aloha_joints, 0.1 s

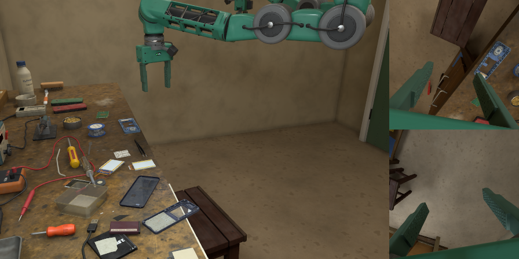R joints 25 -10 92 36 106 164 81, 444 -438 1006, 0 0 -100, 0 -100 0, 104. L joints -3 6 71 22 137 124 107, 559 206 873, -1 0 -100, 54 84 -1, 75. Torso joints 426. Base. Camera 32 1178 1160, 35 -86 -37, -93 -37 0
[-0.051, 0.109, 1.246, 0.382, 2.390, 2.166, 1.869, 0.72, 0.428, -0.170, 1.602, 0.628, 1.850, 2.858, 1.422, 1.00, 0.426, 0.000, 0.000, 0.000]

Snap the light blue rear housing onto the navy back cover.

[0.030, 0.225, 1.105, 0.335, 2.456, 2.044, 1.719, 0.72, 0.428, -0.169, 1.602, 0.627, 1.849, 2.858, 1.421, 1.00, 0.426, 0.000, 0.000, 0.000]
